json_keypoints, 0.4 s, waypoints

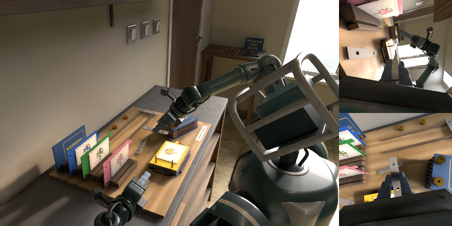R 515 -22 109, 58 22 -78, 36 -93 0, 21. L 361 186 83, 39 -92 -9, -34 -24 91, 16. Base. Camera -79 580 625, 59 -66 -47, -73 -68 4
{"right": {"points": [445.0, -48.3, 202.8, 507.4, -3.1, 108.6, 521.9, -41.1, 108.7]}, "left": {"points": [314.3, 296.5, 94.0, 354.6, 182.2, 99.1, 366.9, 190.8, 66.1]}, "base": [0.0, 0.0, 0.000]}

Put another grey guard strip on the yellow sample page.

{"right": {"points": [344.6, 15.0, 209.8, 410.7, 50.5, 115.6, 417.8, 31.8, 115.7]}, "left": {"points": [321.5, 364.4, 99.3, 355.1, 247.9, 105.2, 378.3, 258.9, 79.7]}, "base": [0.1, 0.0, 0.000]}
